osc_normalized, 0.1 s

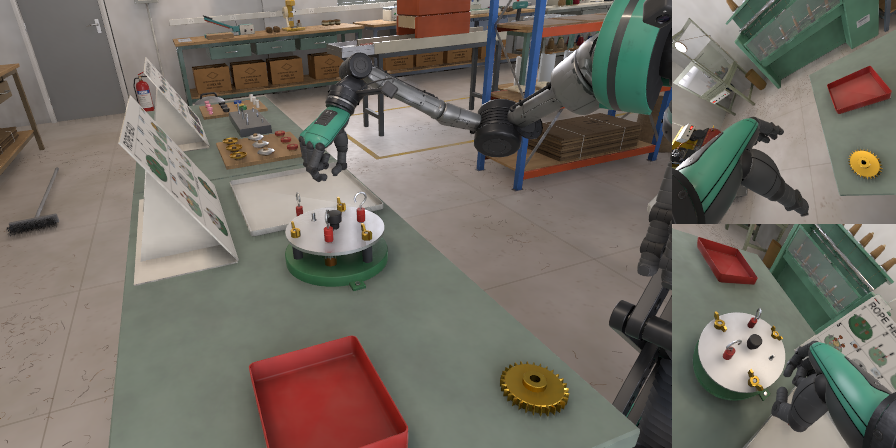R 369 -606 124, 1 -1 -100, 99 12 1, 7, tips 17 31 106, 18 63 108, 7 43 74, -10 41 66, -21 39 60. L 461 1 264, 0 0 -100, -100 0 0, 96, tips 15 12 123, 21 -106 124, 4 -106 125, -13 -107 122, -28 -104 102. Camera 891 87 468, -54 -71 -46, -77 63 -6

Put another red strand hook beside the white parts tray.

[-0.005, 0.086, 0.024, 0.001, 0.001, 0.082, 0.84, 0.000, 0.000, 0.000, 0.000, 0.000, 0.000, 0.000, 0.000, 0.000, 0.000, 0.000, 0.000, 0.000, 0.000, 0.000, 0.000, 0.000, 0.000, 0.000, 0.000, 0.000, -1.00, 0.000, 0.000, 0.000, 0.000, 0.000, 0.000, 0.000, 0.000, 0.000, 0.000, 0.000, 0.000, 0.000, 0.000, 0.000]
